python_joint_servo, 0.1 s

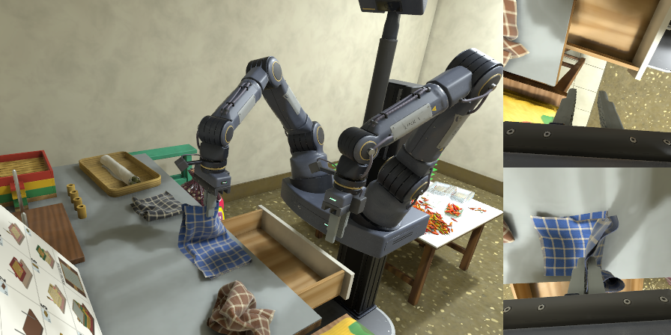R joints -22 49 -1 70 -21 66 30, 568 -38 904, 6 1 -100, 1 -100 -1, 2. L joints 3 8 7 116 -26 55 -62, 388 241 932, 9 0 -100, -98 -18 -9, 30. Torso joints 444. Base. Camera 997 675 1390, -57 -72 -39, -80 59 7
right.servo_j([-0.387, 0.861, -0.016, 1.213, -0.358, 1.157, 0.517])
right.gripper.move(0.002)
left.servo_j([0.054, 0.136, 0.123, 2.019, -0.457, 0.965, -1.077])
left.gripper.move(0.030)
torso.move(0.444)
base.move(0.000, 0.000, 0.000)

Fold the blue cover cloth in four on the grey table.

right.servo_j([-0.496, 0.955, -0.072, 1.127, -0.425, 1.241, 0.610])
right.gripper.move(0.000)
left.servo_j([0.054, 0.136, 0.123, 2.019, -0.456, 0.965, -1.078])
